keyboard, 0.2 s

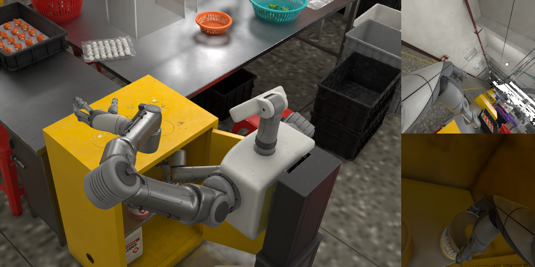R -81 1669 1590, -10 99 -1, -19 -1 98, 104, tips 9 -11 132, 25 112 135, 7 111 135, -11 110 131. L -284 964 1227, -37 7 93, 93 13 36, 104, tips 9 10 133, 25 -112 135, 7 -113 135, -11 -113 131. Camera 1797, 3 66 75, 100 -5 0

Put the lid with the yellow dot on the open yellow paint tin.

R> f1 w1 x12 thumb 2 -5 -1 ring 0 2 -1
